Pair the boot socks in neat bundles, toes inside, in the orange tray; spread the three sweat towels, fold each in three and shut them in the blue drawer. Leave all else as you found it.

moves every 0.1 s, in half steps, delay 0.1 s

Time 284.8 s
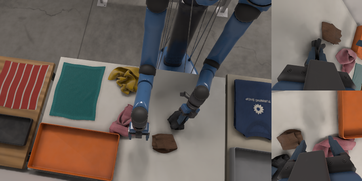C571 R498776276497594466400498505080e512757366 L559781298467579448409459496014e612779385

R519500495499496502500 L551456500490514494500
R526502496499496504500 L557468498490514494500
R532504494499494504500 L558476494493514496500
R541506492499492504500 L560482491495514497500
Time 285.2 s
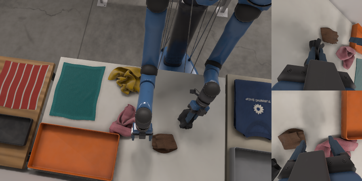C571 R502776275496594465400496503080e515757366 L569774297465577447408462507014e616780384

R553508491497492505500 L561488489496512499500
R560510491497492505500 L561492487498510499500
R564510490497492505500 L557494488500510498500
R563510488497492503500 L553496489500510498500
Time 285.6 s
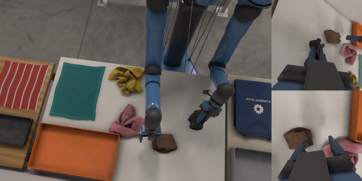C571 R514778273494593464400493496080e521758367 L583771295461576448408464516014e621780382

R563512488497492503500 L551498491498510499500
R561514489497492505500 L549498492498508499500
R561516489499494504500 L548498492500506500500
R561518487499494504500 L546498493500504500500
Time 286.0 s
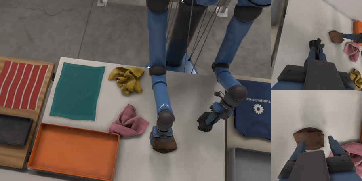C571 R530782270493592461401489490080e528758367 L596771292458576451409465522014e626779381

R561522487499494504500 L544498493500504500500
R552522487 L537498493
R539516490500496502500 L526500496500502500500
R523508494 L514500499
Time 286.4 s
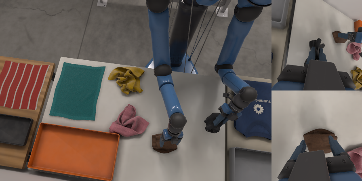C571 R541786267492592461402487487080e534756366 L603771291457576451410464524014e629779379

R510502498 L506500500500502498500
hold
hold
hold
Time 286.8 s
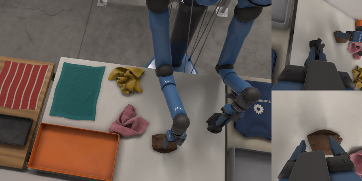C571 R543787267493592461402486486080e534756365 L605771291457576452410465525014e630779379

hold
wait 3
R498504507
R497508511
R495516514498498500500
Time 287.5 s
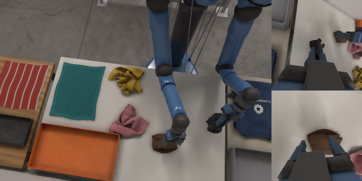C571 R542788268493592461402486486080e534757366 L605771291457576452410465525014e630779379

R495522514499498502500
R496524509
R499524504
R500522502
